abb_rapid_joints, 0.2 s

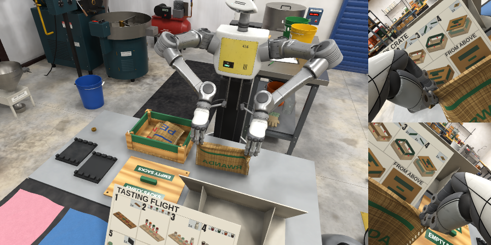R joints 97 38 -107 94 44 -54 102, 783 -37 190, 18 0 -98, 98 1 18, 0, tips 18 45 134, 25 50 134, 7 55 137, -12 51 132. L joints 102 53 -121 101 37 -42 108, 778 181 192, 19 0 -98, -98 -2 -19, 0, tips 17 -43 134, 26 -57 136, 6 -52 136, -12 -52 132. Torso joints 716. Base. Camera 1598 151 918, -76 -25 -60, -33 94 2
T_ROB_R: MoveAbsJ [96.8,38.0,-107.1,93.9,43.9,-54.2,102.0], vmax, fine, tool0;
T_ROB_R: g_MoveTo 0.0;
T_ROB_R: Set_thumb [17.6,44.9,134.4];
T_ROB_R: Set_index [25.2,50.4,134.5];
T_ROB_R: Set_middle [6.6,55.4,136.7];
T_ROB_R: Set_ring [-11.6,51.1,131.6];
T_ROB_L: MoveAbsJ [101.6,52.9,-121.3,101.0,37.0,-41.9,108.0], vmax, fine, tool0;
T_ROB_L: g_MoveTo 0.0;
T_ROB_L: Set_thumb [17.3,-43.5,134.4];
T_ROB_L: Set_index [26.4,-56.6,136.4];
T_ROB_L: Set_middle [6.2,-52.3,136.3];
T_ROB_L: Set_ring [-11.6,-51.8,131.8];
Set_torso [716.0];
Set_base [0.0,0.0,0.0];

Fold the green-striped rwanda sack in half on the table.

T_ROB_R: MoveAbsJ [95.7,39.9,-107.2,99.5,37.9,-57.2,106.5], vmax, fine, tool0;
T_ROB_R: Set_thumb [23.8,90.2,106.0];
T_ROB_R: Set_index [17.0,26.0,119.8];
T_ROB_R: Set_middle [5.0,37.6,126.7];
T_ROB_R: Set_ring [-11.6,52.0,131.6];
T_ROB_L: MoveAbsJ [100.4,54.6,-121.0,106.1,31.0,-46.2,112.8], vmax, fine, tool0;
T_ROB_L: Set_thumb [24.3,-89.3,106.5];
T_ROB_L: Set_index [17.9,-27.9,120.9];
T_ROB_L: Set_middle [4.9,-37.4,127.0];
Set_base [0.1,-0.2,0.0];
